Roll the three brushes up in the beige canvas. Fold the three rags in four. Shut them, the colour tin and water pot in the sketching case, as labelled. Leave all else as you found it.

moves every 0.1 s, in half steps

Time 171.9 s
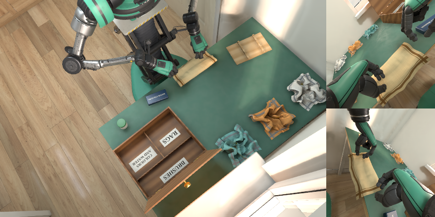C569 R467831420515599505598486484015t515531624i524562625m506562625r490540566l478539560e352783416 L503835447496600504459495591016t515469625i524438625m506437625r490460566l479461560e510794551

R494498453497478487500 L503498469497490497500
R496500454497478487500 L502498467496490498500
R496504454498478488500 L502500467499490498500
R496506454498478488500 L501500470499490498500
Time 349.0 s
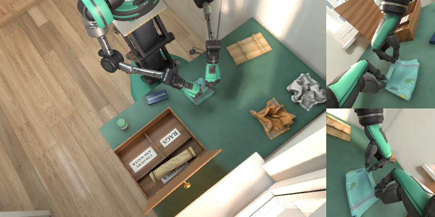C569 R500837390512599497596488476000t516536625i524548625m508551626r490543556l478542551e395803426 L517835401499599488507512599000t516462625i526451625m509449626r490457556l478458551e516799513

R510526484 L513526487502500499500
R507524489 L509522492
R506522492 L508522494
R506524492 L508522494
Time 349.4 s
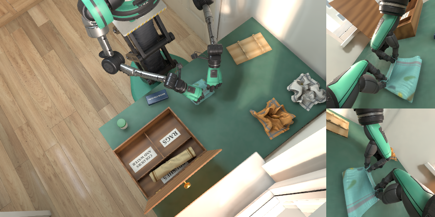C569 R503842386511599497596489475000t516536625i524548625m508551626r490543556l478542551e397802424 L519841398499599489507511599000t516462625i526451625m509449626r490457556l478458551e516799511

R505524491500498503500 L509522492
R505518493 L508518494502500499500
R502508496500500500500
L501504502
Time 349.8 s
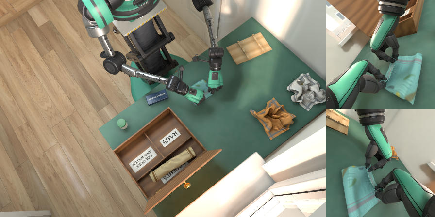C569 R504845385510599498596489476000t516536625i524548625m508551626r490543556l478542551e398802424 L520844396499599489507511599000t516462625i526451625m509449626r490457556l478458551e516798509

hold
hold
hold
R497502497t501521493 L503502500t501478492i494510496
R496502495t501517495i499497499m498494497r500499502l500499501 L504500502t500482494i495507497m497508496r500501502l500501501
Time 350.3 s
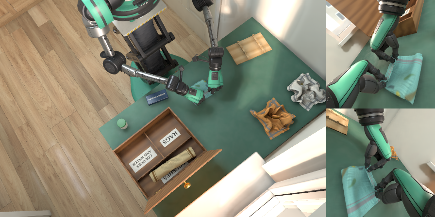C569 R504846385511599498596489476000t516536625i524548625m508551626r490543556l478542551e398802424 L520844396499599489507511599000t516462625i526451625m509449626r490457556l478458551e516798509

R496500495t500505498i500505500m499503499r500498505l501498505 L506500500t500494497i498499499m498499498r500502506l501501503
R496500493t499504499i500505500r500496507 L507500502500500500500t500496499i499499500m498499499l501502507
R499500490t498496500i499504498m499509500r500498507 L509500498t500502499i499497498m499493499r500502508l500501505
R502500490t498498500i499504499m499505500r500499505 L509500495t500498499i500494499m499497499r500501505
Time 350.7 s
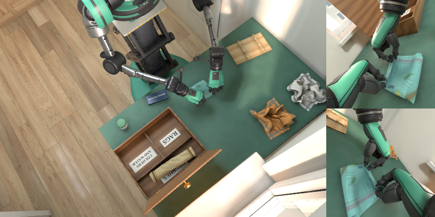C569 R503845384511599498596489476002t516538624i524555626m507555625r490540563l479540556e398801423 L522844396499599489507511599000t515463625i524448626m506447626r490459562l479460557e516798508

R505498491t499492500i499509499m499508500r500501503l500500502 L509498492t500504498i499490498m500493499r500501503l500500502
R508496491t500498500i500505500m500502500r500500502e504490483 L508496491t501501499i500490499m500499500r500500501
R507496489t500496500i500504500m500503500 L508496491t500507500i500492501m500494501
R505496488t500497500i500502501m500503500l500500502 L508496491i500497501l500500501
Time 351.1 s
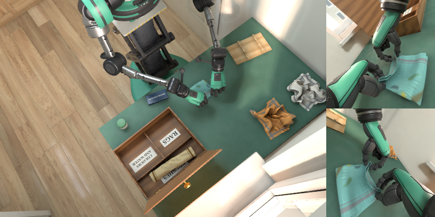C569 R505845382510599497596489476013t515533624i523562625m506561625r490540566l478540557e399800420 L523844394499599489507511599009t515464624i523439624m506442625r490460565l479460558e516797506

R504488489 L509488492i500498501m500495500
R503478487t500497500i500502500 L513478494t500503501m500497500
R501472489m500501500l501499501 L516472497t500502500i500499500
R499472490t500498500i500502500m500502500 L516472500t500503500i500498500m500497500
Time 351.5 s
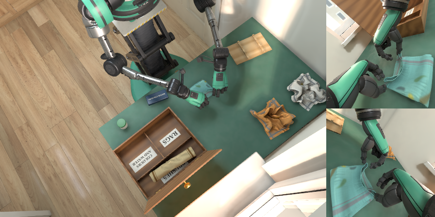C569 R505842379511599497596489476019t514530624i523564625m506564625r490540566l478540559e400798419 L526841393499599489507511599018t515470625i523436625m506437625r490460566l478460559e518796505

R495474507500510500500 L516474510500496500500m500498500
R488478523500520500500t501498500i500503500m500503500 L518474521497490500500t500502500i500498500m500498500
R486480536500524500500 L520474530497488500500t500502500i500498500m500498500
R487478537500524500500t500497500i500502500m500502500 L520474533497488500500t500503500i500497500m500498500
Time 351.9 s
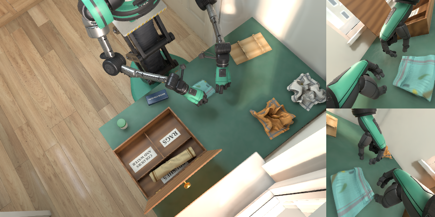C569 R503837382510599496593489465024t515528624i523566625m506567625r490540566l479539560e398801422 L530835396500599488502512599023t515472624i523434625m506434625r490460566l478460559e520796509

R487478537500524500500t500498500 L520474530497488500500m500498500
R486478536500524500500t500497500i500502500m500502500e488514523 L517478530498488501500t501503500i500498500m500498500
R484480534500524500500e489510517 L520476530498488501500m500498500
R487480532500522500500e491506511 L516478528498488501500i500499500
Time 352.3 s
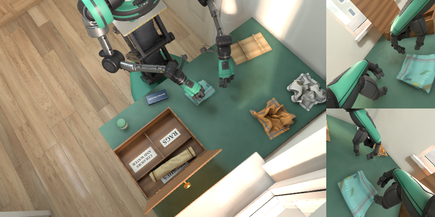C569 R501832389510599494586489450028t515525624i523568625m506569625r490540566l479539560e395804427 L534830403501599486493514599029t515475624i523431625m506431625r490460566l478460559e521796516

R492488522501514502500e497502505 L513484518499492498500
R496494508
hold
R502500499500500500500
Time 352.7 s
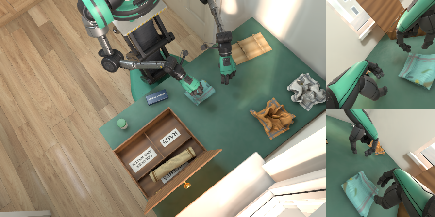C569 R499830392509599494582489444029t515524624i523569625m506569625r490540566l479539560e395804428 L536828405502599486489514598030t515476624i523431625m506431625r490460566l478460559e521796518

R500500500
hold
hold
hold
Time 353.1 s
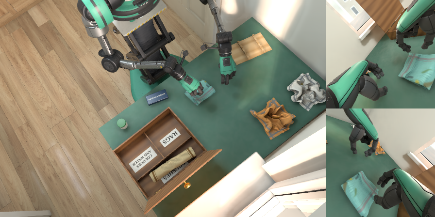C569 R500831392509599494582489444029t515524624i523569625m506569625r490540566l479539560e395804428 L536828405502599486490514598030t515476624i523431625m506431625r490460566l478460559e521796518

L498500501
hold
R500500500
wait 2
R501506510501508502500i500501500m500501500e500498494 L506498508497506500500
R501512520503516503500t500499500i500502500m500502500e503498495 L513494515496512501500
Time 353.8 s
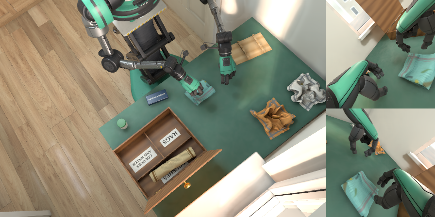C569 R500831392509599494582489444029t515524624i523569625m506569625r490540566l479539560e395804428 L535828405502599486490514598030t515476624i523431625m506431625r490460566l478460559e521796519

R501516526504520505500e508500504 L516494523493514501500
R503516526504520505500t500498500e511500504 L515494521493514501500
R502516527505518503500e510498497 L515496521493516501500
R502516524505518503500i500501500m500501500e508496491 L517494520493516501500
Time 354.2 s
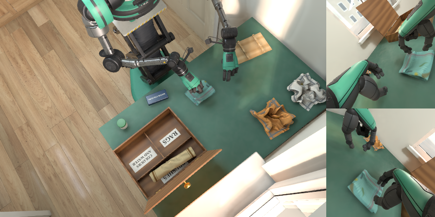C569 R500834397505600496574493433033t515523624i523571625m506571625r490540566l479539560e397804428 L539827409500598481500519598030t515476624i523431625m506431625r490460566l478460559e524793524

R501516523504520505500e511494491 L517496520493514501500
R502516524504520505500t500499500i500501500m500501500e515494493 L515494518493514501500
R501516526504520505500e515498503 L517496520494514500500
R502518524504518505500 L515494518494514500500
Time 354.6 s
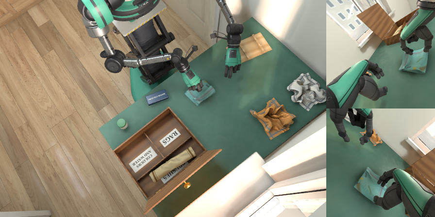C569 R500838403501600499563498422035t515522624i523572625m506572625r490540566l479539560e399803427 L542826413497597476511524596030t515476624i523431625m506431625r490460566l478460559e527791528

R502518514 L510496512
R501522507501504502500 L504498505498504501500
R498526501
R500526500
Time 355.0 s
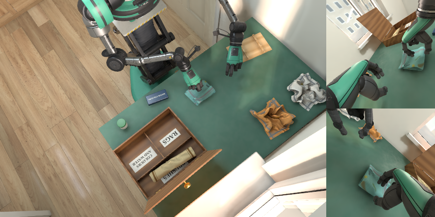C569 R500842405500600500559500419035t515522624i523572625m506572625r490540566l479539560e401804429 L544826415496597474515526595030t515476624i523431625m506431625r490460566l478460559e527790530

R500526500
R500524500
R500514500
hold
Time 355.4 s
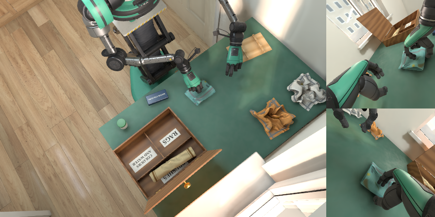C569 R500847405500600500559500419035t515522624i523572625m506572625r490540566l479539560e400804430 L544826415495597474515526595030t515476624i523431625m506431625r490460566l478460559e527790530

hold
hold
R500500500
hold
R500504500
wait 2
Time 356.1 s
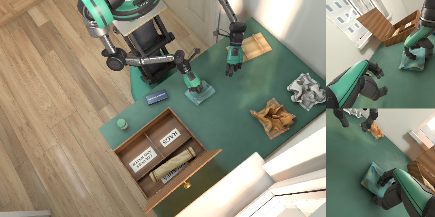C569 R500848405500600500559500419035t515522624i523572625m506572625r490540566l479539560e400804430 L544826415496597474515526595030t515476624i523431625m506431625r490460566l478460559e527790529

hold
Rt500501500
Rt501506499i500498500m500498499r500501499l500500499
Rt500502500i500499500m500498500r500501500l499500500
Rt500504500i500499500l500500499
Rt500508498i500496499m500496499r500500498l500500498
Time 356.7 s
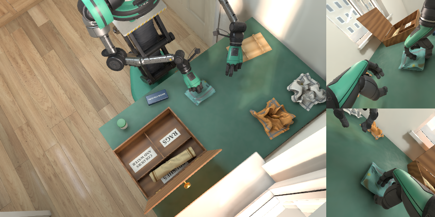C569 R500848405500600500559500419030t515525624i523571625m506570625r490541566l478539559e400804430 L544826415496597474515526595030t515476624i523431625m506431625r490460566l478460559e527790529

Rt500501500i501500500m500500501r500499500l501500500
Rt500504499i500497500m500497500r500500499
Rt501508498i499495499m500495499r500501498l500501498
Rt501514496i499492498m500492497r500500497l501500497
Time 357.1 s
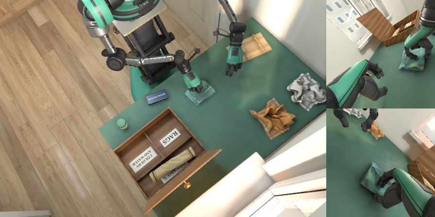C569 R500848405500600500559500419021t515531623i523567625m506567625r490541565l479539558e400804430 L544826415496597474515526595030t515476624i523431625m506431625r490460566l478460559e527790529

Rt501512497i499493499r500500497l501500497
Rt501508498m500496499r500500497l501501498
Ri500497500m500497500r500500497l500500498
Rt500504499i500497499m500497500l500500498
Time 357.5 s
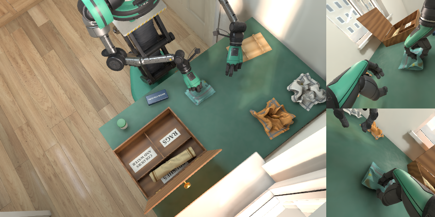C569 R500848405500600500559500419004t517542620i523561624m506561623r490541561l479540555e400804430 L544826415496597474515526595030t515476624i523431625m506431625r490460566l478460559e527790529

Ri500496499m500497499r500500497l500500498
Rt500504499m500497499l500501498
Rt500505499i500496499r500501498l500501498
Rm500497500r499501498
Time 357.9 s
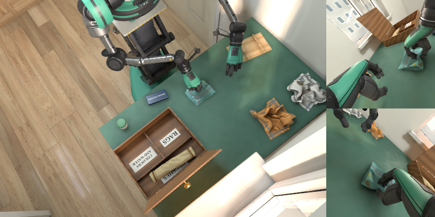C569 R500848405500600500559500419001t517543621i523560624m506559623r490541557l479541552e400804430 L544826415496597474515526595030t515476624i523431625m506431625r490460566l478460559e527790529

Rl500501499
Rt500506498i499495499m499496499r499501499
Rl500501499
Rr500502499
Rm500496499
Rt500507498
hold
Ri499495499m500496499
hold
Rt500508497i500494498
Ri500494498m500495498
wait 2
R499500498
hold
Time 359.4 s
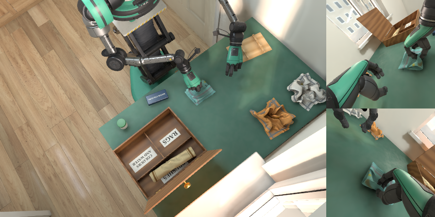C569 R500847405500600500559500419001t517542622i524559624m506557624r490543556l478542551e400804430 L544826415496597474515526595030t515476624i523431625m506431625r490460566l478460559e527790529

hold
Rt500509497
hold
R500494500
R502484499i499494498
R502476496
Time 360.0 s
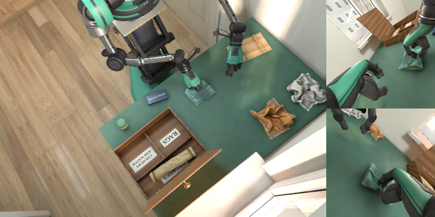C569 R500845405500600500559500419001t517542622i523559624m506557624r490543556l478542551e400804430 L544826415495597474515526595030t515476624i523431625m506431625r490460566l478460559e527790529

R503472495
R503472495
R505472496
R505474496
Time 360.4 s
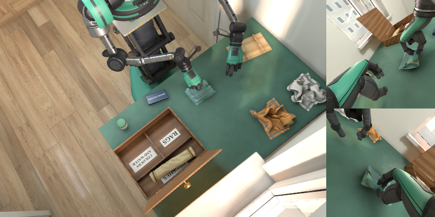C569 R501840404500600500559500419001t517542622i523558624m506557624r490543556l478542551e401803428 L544826415496597474515526595030t515476624i523431625m506431625r490460566l478460559e527790529

R503474495
R505472493
R505472493
R505478496
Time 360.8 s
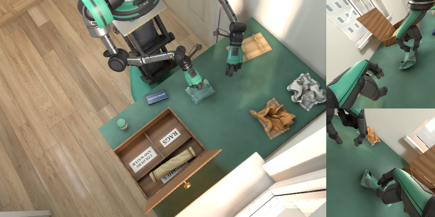C569 R502835403500600500559500419001t517542622i523558624m506557624r490543556l478542551e403802427 L544826415496597474515526595030t515476624i523431625m506431625r490460566l478460559e527790530

hold
R500496500
hold
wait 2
R505486493499500498500e503494487
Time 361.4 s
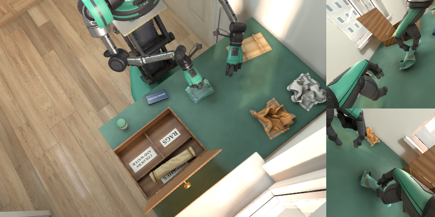C569 R502834402500600500559500419001t517542622i523558624m506557624r490543556l478542551e404802427 L544826415496597474515526595030t515476624i523431625m506431625r490460566l478460559e527790529

R510472487497500497500e505484472
R510464484497500497500e508478462
R508464485497500497500e508482472
R508464485496500498500
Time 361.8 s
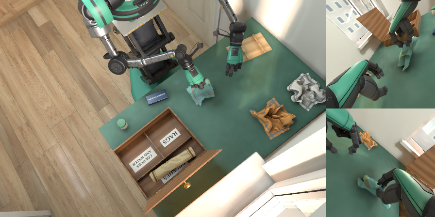C569 R504827399502600498559497419001t517542622i523558624m506557624r490543556l478542551e405799421 L544826415496597475515526595030t515476624i523431625m506431625r490460566l478460559e527790529

R508462488496500498500
R508460488497500497500
R507462489497500497500
R507462489496500498500
